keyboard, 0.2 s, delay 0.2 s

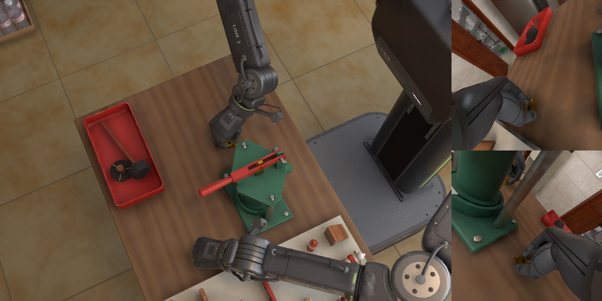R -24 1132 498, -1 100 1, -77 0 -63, 7, tips 13 23 105, 13 48 106, 6 36 62, -9 34 55, -18 33 50. L -62 1133 230, 0 100 0, 95 0 -31, 5, tips 13 -27 105, 13 -53 105, 5 -37 62, -9 -34 55, -18 -33 50. Base. Camera 1148, -2 92 39, 100 3 0

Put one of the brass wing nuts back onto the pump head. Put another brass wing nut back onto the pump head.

R> r4 s1 x7 index 0 -2 0 middle 0 0 -2 ring 0 0 -1 little 0 0 -2 L> r5 w1 x5 middle 0 0 -2 little 1 0 -2
